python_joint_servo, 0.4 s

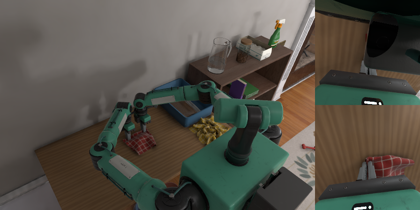R joints 84 15 -104 62 98 -79 -44, 685 -82 16, -15 0 -99, -99 0 15, 6. L joints 76 9 -90 57 86 -87 -42, 687 27 14, -15 0 -99, -99 0 15, 2. Torso joints 657. Base. Camera -177 554 1158, 57 -49 -66, -62 -78 4
right.servo_j([1.463, 0.255, -1.817, 1.086, 1.714, -1.378, -0.762])
right.gripper.move(0.006)
left.servo_j([1.333, 0.149, -1.563, 0.986, 1.498, -1.513, -0.735])
left.gripper.move(0.002)
torso.move(0.657)
base.move(0.000, 0.000, 0.000)

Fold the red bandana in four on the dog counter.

right.servo_j([1.458, 0.262, -1.817, 1.099, 1.716, -1.380, -0.757])
right.gripper.move(0.005)
left.servo_j([1.327, 0.155, -1.564, 1.002, 1.499, -1.516, -0.725])
left.gripper.move(0.004)
